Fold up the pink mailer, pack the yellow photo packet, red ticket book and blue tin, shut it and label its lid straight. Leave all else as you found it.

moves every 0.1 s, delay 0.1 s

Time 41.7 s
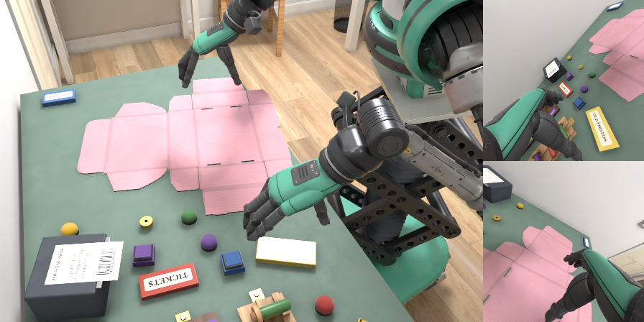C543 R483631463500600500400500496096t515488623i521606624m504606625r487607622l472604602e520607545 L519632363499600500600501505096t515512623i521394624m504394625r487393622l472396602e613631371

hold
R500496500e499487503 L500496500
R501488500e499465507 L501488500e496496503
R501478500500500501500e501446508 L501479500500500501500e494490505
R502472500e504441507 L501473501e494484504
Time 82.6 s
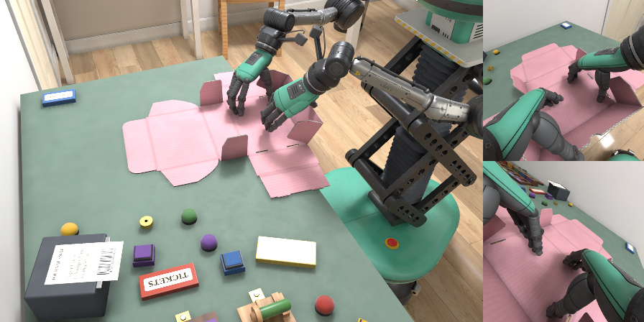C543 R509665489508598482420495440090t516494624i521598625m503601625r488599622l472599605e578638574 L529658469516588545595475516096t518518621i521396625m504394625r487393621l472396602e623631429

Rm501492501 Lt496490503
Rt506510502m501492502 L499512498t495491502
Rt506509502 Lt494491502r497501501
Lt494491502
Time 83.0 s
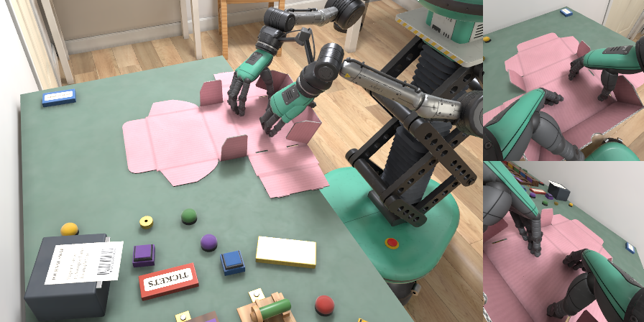C543 R509665489508598482420495440088t515496624i521598625m504599626r488599622l472599605e577638574 L529658468520586546594469516096t518515622i521396625m504394625r490392621l472396602e622630429

Lt493492501r496502501
Lt493492501
Rm500493500 Lt492492501r495502502
Lt492493501r495503502
Lt492493501r494503502
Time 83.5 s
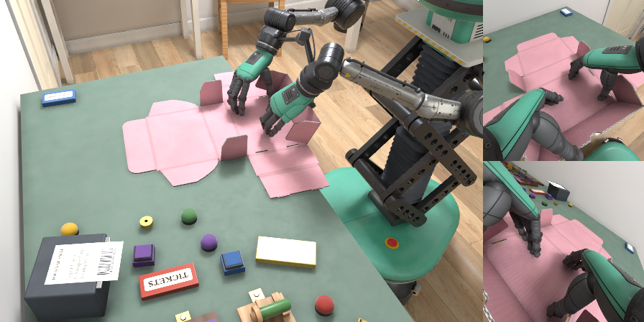C543 R509665489508598482420495440087t515496624i521598625m504598626r488599622l472599605e578638574 L529658468520586546594469516096t517514622i521396625m504394625r490392621l472396602e622630429

Lt492493501
Lt491493501r494503501
Lr494503501
Rt505509502
Lr494503502
Lt492492501
Rm500494501
Lr494504501
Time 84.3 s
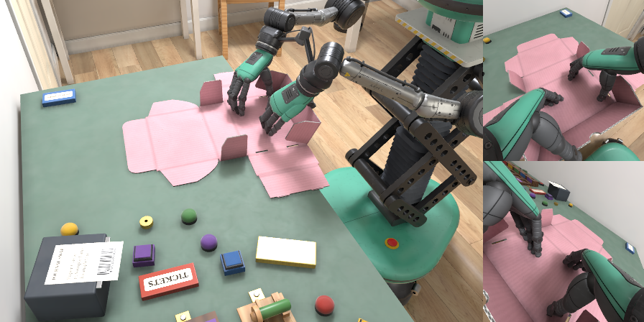C543 R509665489508598482420495440087t515496625i521598625m504598625r488599622l472599605e578638574 L529658468520587546594470516096t515514622i521396625m504394625r488392622l472396602e622630429

Rt505508501
hold
hold
Lr494505501
Rm500495501
hold
hold
Lr494506502
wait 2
Lr494506503
Lt493493500
Lt494493500
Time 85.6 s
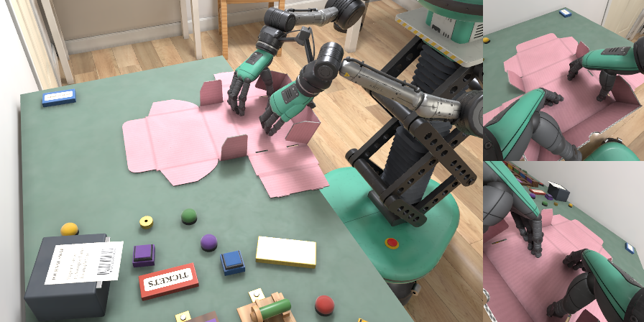C543 R509665489508598481420495440087t515496624i521598625m504598625r488599622l472599605e578638574 L529658468521586546594469516096t515513622i521396625m504394625r487392621l472396602e621630429

Rt505509502 Lr494506502
Lt495494501r494506502
Lt497495501
Lt499495501
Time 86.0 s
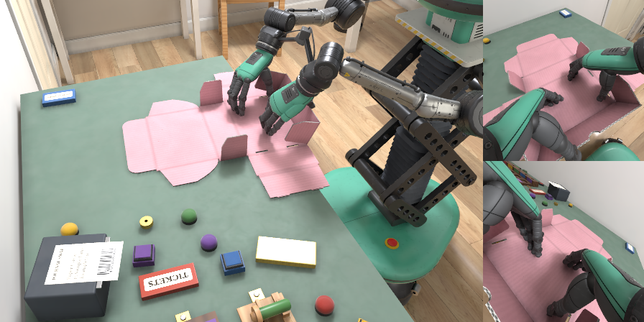C543 R509665489508598481420495440087t515496625i521598625m504598625r488599622l472599605e578638574 L528658468520587546594470516096t515514621i521396625m504394625r487393622l472396602e621630429

hold
Rt505508501m500496500 Lr494505501
Lt496493501
Rm500496501 L500515496t499493502
L501518496501499495500t496492502i500501500m500503500r494507501l500501501
L501519496t496490503i500499500m500502500r494506501l500501500
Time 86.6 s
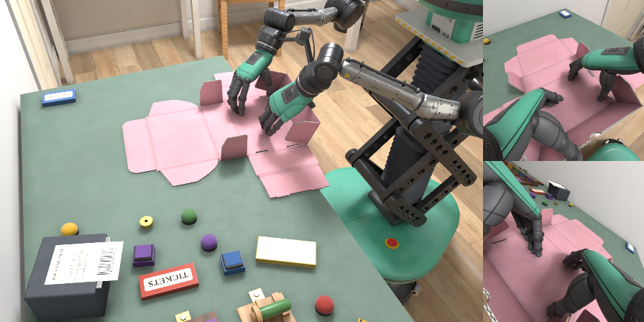C543 R509665489508598482420496440087t515496624i521598625m504598625r488599622l472599605e577638574 L528658468520587546594470515096t517516620i521396625m504394625r488395622l472396603e622630429

Rt505507501m500496501 L500520497t497491504i499500500m500499500r496505501l500502501
L499521497t498481506i500504501m500502500r498506501l500503502
L498521497t498466508i500512503m500507501r499505501
Rt505507501 L497520497t498449506i500520503m500512501
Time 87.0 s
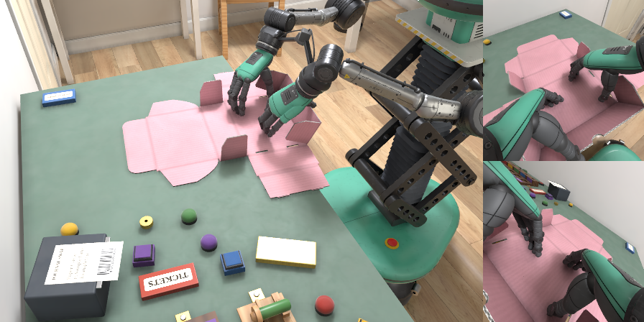C543 R509665489508598482420495440087t515496624i521598625m504598625r488599622l472599605e578638574 L528659468519587545594471516096t520520620i521401626m504396625r490397620l472399604e621630430

Rt505508502 L496520498t497445505i499519502m500510501
L495521498t496453505i499508500m500504500
L495522498t496456500i500503499m500505499r497504501l500501500
Lt495470497i500503498m500505499r497508501l500505502
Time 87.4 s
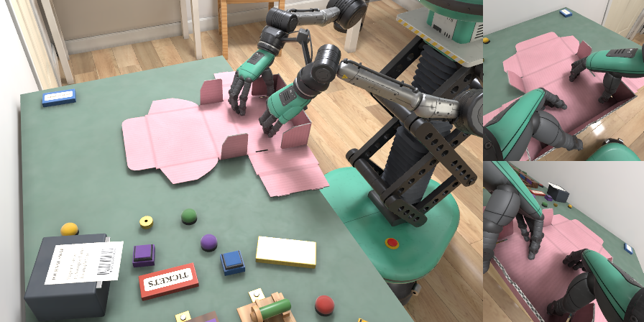C543 R510665489507598481420494440085t515498625i521598625m504598625r488599622l472599605e578638575 L527659467521586546594469515067t522495627i520420629m505407626r491399621l472401605e620630430

Lt495473498i500502498m500503499
Rt504505500 Lt494485500i500495499m500498500
Rt504504500 Lt494494501i500490500m499495500
Rt504503500i500501500m500497500r500501500 Lt494500500i501488500m499494500
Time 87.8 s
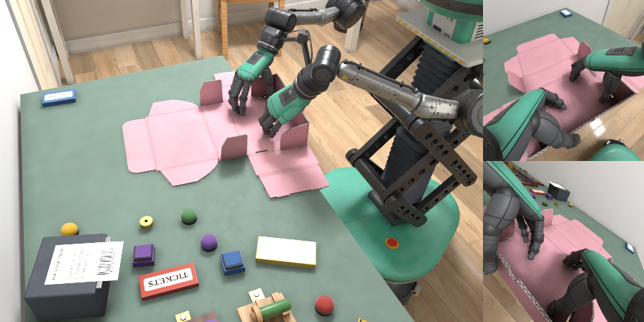C543 R510665489508598481420495440085t516498625i521598625m504598625r488599622l472599605e578638574 L527659467520587546594470516064t522493626i520419627m505409625r491401620l472405607e620630430

R500512500t504503501i500502500m500499501r500502500l500501499 L499520498t494501500i501490499m500495500
R498499502m500500501 Lt494500500i500493499m500496500
R494483503498501500500 L503519499t494500500i500495499m500497500
R489465504496502500500t500501501i500499500r500499500l500499501 L504519499t494499501
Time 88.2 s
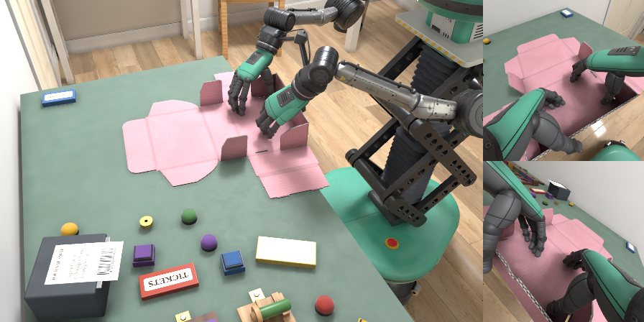C543 R509664489509598482420497440084t519500625i521600625m504598626r488600622l472600604e577638575 L525660467520587546594470516084t521504625i521407626m505405625r491406620l472405607e620630430

R487461503494504497500t497500500i500498501m500501500r500498500 L505519500i500498500m499496500
R486469500492505493500t496504500i500496501m500500499r500495500l501496502
R485478497489507490500t497498499i500497500m500502499l500501500 Lt496488502i500502501m499498500
R483482496488508489500t499509501i500493501m500497500r500496500l500498501 Lt496481503i500506501m499501501
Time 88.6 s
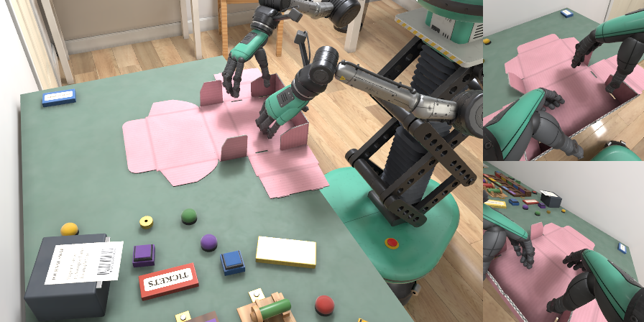C543 R505650490513595472416496445080t516502626i521597626m504598626r488597622l472597606e573636573 L526660467519587545594471516090t519509624i521404626m505404625r491405620l472405607e620630430

R483485496487509488500t499497499i500500499m500497500l500499501 Lt497472502i500511501m499504500
R482485496487509488500t499499499i500498500m500495500r500497500l500496502 Lt497473501i500510500
R482486496487509488500i500499499m500496499r500496500l500496502e494497492 Lt496478501i500505500
R482486497487509488500t500501499i500496500m500495500r500496500l500496501e492495497 Lt496488501i500498500m500499500
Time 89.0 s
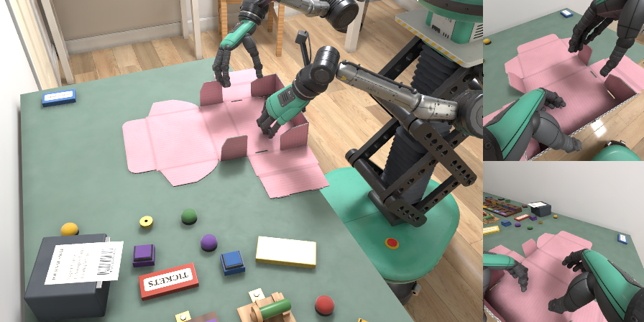C543 R499642488524585453410501456077t515502625i521594626m504594625r488593622l472594607e570634568 L526660467519587545594471516070t520496626i521416627m504407625r491403620l472405607e621630430

R481487498487509488500t500503500m500495500r500496500l500496501e493496498 Lt495495501i500494500m500497500
R480487499487510488500t500504500i500496500m500495500r500497500l500497501e494496498 Lt495499500i500493499
R481489498487509488500t500504500i500496500m500495500r500496500l500497501e495497498 Lt495500500i500494499m499497500
R480493499487509489500t500504500i500496500m500496500r500496500l500497501e495496499 Lt496499500i500495499m499497500
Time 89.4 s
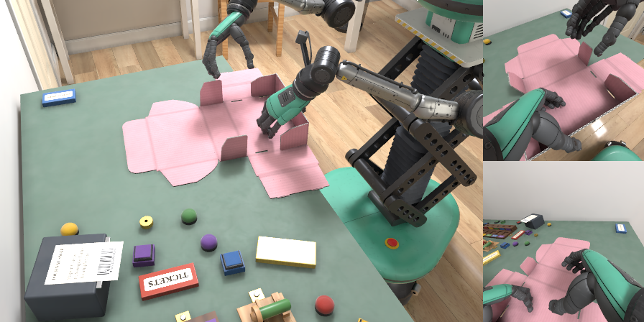C543 R493635487529570435406510468068t515505625i521589626m504588625r488588622l472590609e567633567 L526660467519587545594471516080t520502625i521409626m505405625r491404620l472405607e621630430

R478499499487509488500t500504500i500496500m500496500r500496500l500497500e495497499 Lt496499500i500496500
R477504500487510488500t500504500i500496500l500497500e494496503 Lt496499500i500497500
R476509501487510488500t500504500i500496500m500497500r500497500l500497500e495496503 Lt496499500
R475511501487509488500t500502500i500499500m500499500r500497500l500497500e496497497 Lt496497501
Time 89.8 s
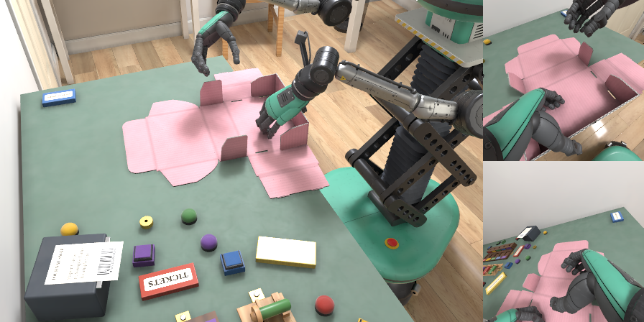C543 R485634486530551420405520477059t515510625i521584626m504583625r488584622l472585609e565631568 L526660467519587545594471516085t519505624i521404626m505405625r491406620l472405607e621630430

R475514501487509488500t501513499i500493500m500496500r500496500l500496500e496497494 Lt497496501i500501500
R476515501488509488500t500502500i500498500m500497500r500498500l500499500e495497497 Lt497495501
R478517502490509490500t500505500i500497500r500498500l500499500e496497499 Lt497490501i500503500m499498500
R483522502492507492500t500498500m500499500e497498499
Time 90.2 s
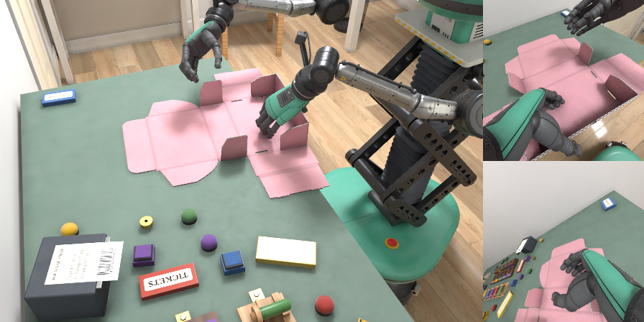C543 R475637487526531409407532484048t515516624i521579626m504580625r488580622l472582609e563629566 L526660467519587545594471516086t518506625i521405626m505405625r491406620l472405607e621630430

R490527502494504495500t500499500e499499502
R496532502497502497500e501501503 Lt497495501i500499500m499497500
R502530503 Lt497498501i500498500
R506522503 Lt496499501i500497500
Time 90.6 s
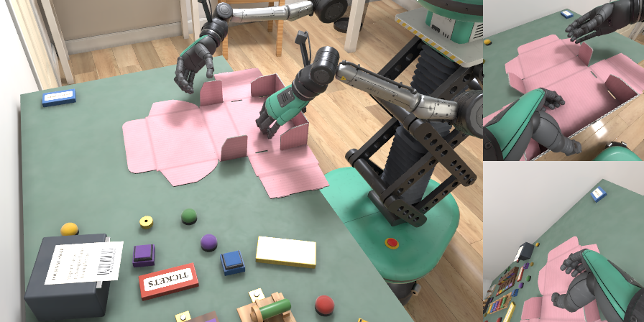C543 R472648488523523405408537487048t515516624i521578626m504579625r488579622l472581609e563630567 L526660467519587545594471516083t519503625i521407626m505405625r491405620l472405607e621630430

R510511503500501501500 Lt497499501
R513503503500501502500 Lt497495501
R517498504499500506500 Lt497488502i500503500m499498500
R519494504498499512500 Lt497480503i500507501m499500501
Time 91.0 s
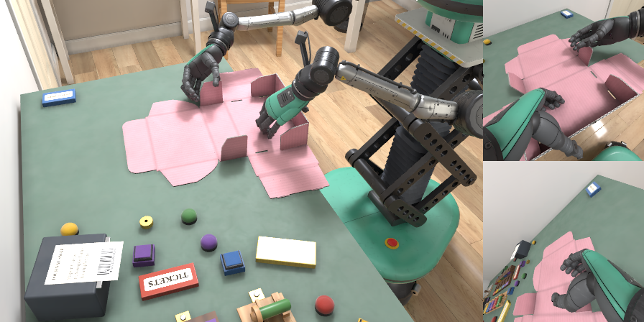C543 R477651489522523405407535487048t515515624i521578626m504579625r488579622l472583609e569634570 L526660467519587545594471516089t518508624i521404626m505405625r491405620l472405607e621630430

R521493504498500516500l500498500 Lt497477502i500509501m500501500
R523495504498500517500 Lt497481502i500505501
R524497504498500517500r499493500 L503519499t497486501i500501500m499500500
R524499504497499517500r499491499 Lt497492501i500497499m499499500
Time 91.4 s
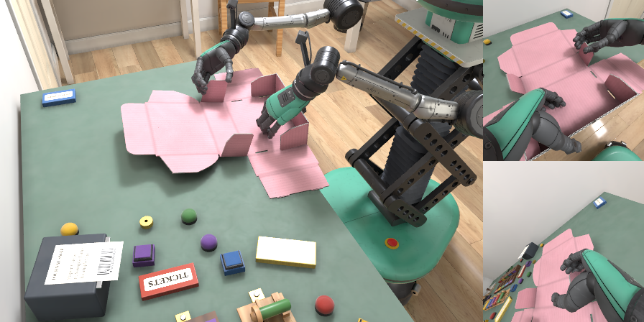C543 R486648492516525405402512487048t515515624i521578626m504579625r488586622l472583609e581639574 L526660467519587545594471516078t518501625i521413627m505405625r492404620l472405607e621630430

R524501504497499514500r499489499l501497500 Lt497495501i500495499m499498500
R524503505498500510500r499487499l501496500e526506510 Lt497497501i500494499m499497500
R518505503499500506500r499486499e519503511 Lt497497501
R510507501r498485498 Lt497496501i500497500m499496500
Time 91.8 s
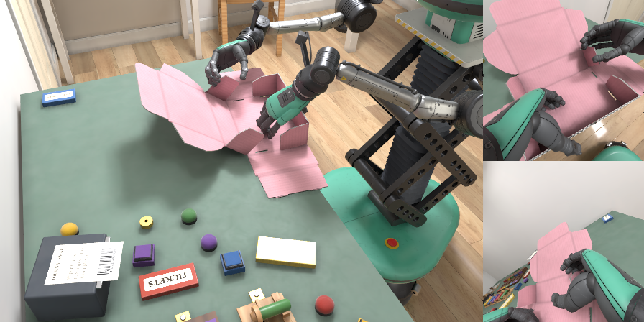C543 R495646494511525404401491487048t515515624i521578626m504579625r489585622l473582609e590641578 L526660467519587545594471516085t518506624i521407626m505405625r492406620l472405607e621630430

Rr498486498l500496501
Rr498487498 Lt498492501i500501500m499497500
Rr498487498 Lt498487502i500504500m499498500
R505509499501500498500r497487498l499498500 Lt498485502m499499500
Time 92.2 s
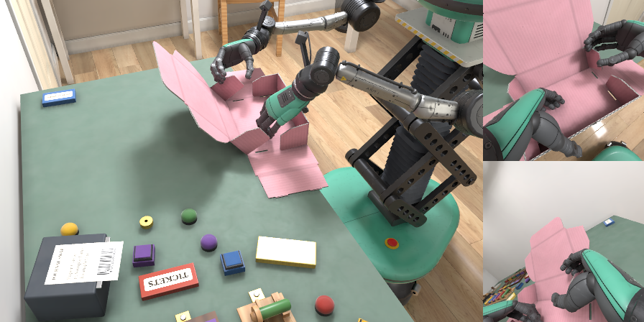C543 R496646494510524404402488486048t515515624i521578626m504579625r489581622l473580609e591641578 L526660467519587545594471516086t518506624i521406626m505405625r492406620l472405607e621630430

R512511501500500499500r497487498l499499500 Lt498489502m499498501
R518513503500500500500r497487498 Lt498493501i500499500m499497500
R520515504500500501500l499500500e522503507 Lt497496501i500497500
R520517503500500501500e520501511 Lt497497501i500497500m499497500
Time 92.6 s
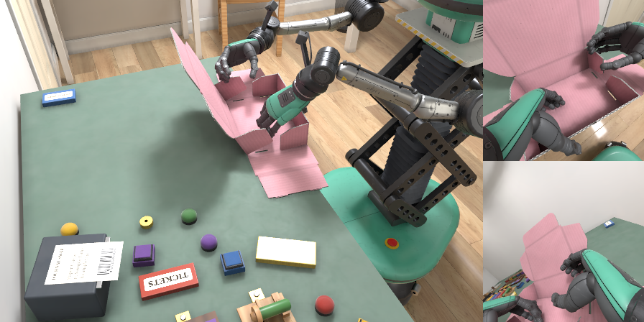C543 R501646496509525403402484487048t515515624i521578626m504579625r489577621l473579609e598642580 L526660467519587545595472516083t518504625i521408626m505405625r492405620l472405607e621630430

R518518502499500502500r496493498e518500510 Lt497498500i500497500
R513516501499500504500r496497499l499501501e515500503 Lt498495501i500499500
R508514500499499505500r496499500l500501501e511501497 Lt498490501i500502500m499498500
R504514499500499505500r496497500e507501495 Lt498490502
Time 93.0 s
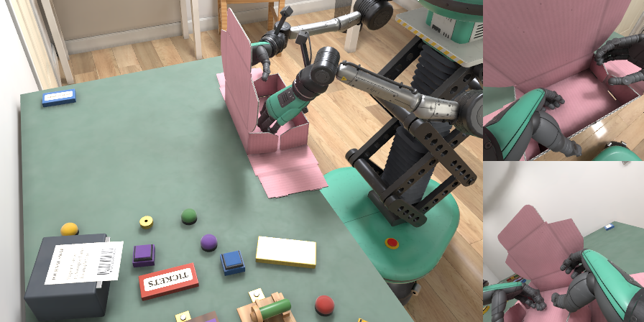C543 R508649497506524403404475488048t515515624i521578626m504579625r488575620l471582609e604642582 L526660467519587545594471516086t517506624i521405626m505405625r492406620l472405607e621630430

R502513499499500505500r496496500l501499500e504502495
R500513499499500505500r496495500l502498500e503502495 Lt498494501
R500513499499500504500e502501494 Lt498495501i500498500m499497500
R499512498500500503500e502501495 Lt498496501
